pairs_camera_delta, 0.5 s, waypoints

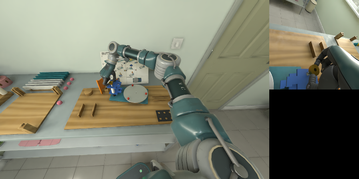R -162 -39 611, 0 70 72, -61 57 -55, 11, tips 18 29 106, 17 64 108, 7 45 63, -10 43 56, -22 42 51. Base. Head -29 46. Camera 558, 0 -69 -72

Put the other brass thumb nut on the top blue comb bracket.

position x=-1 y=+6 z=+9 rotation rx=-0.1 ry=-0.4 rz=+0.4 grip=-11 thumb thumb_x=+0 thumb_y=+4 thumb_z=-2 index index_x=+1 index_y=-8 index_z=-4 middle middle_x=+0 middle_y=-1 middle_z=+0 ring ring_x=+0 ring_y=+0 ring_z=+0 little little_x=+0 little_y=+0 little_z=+0 | base forward=+0 left=+0 turn_left=+0.0 | head pan=+0.1 tilt=+0.0
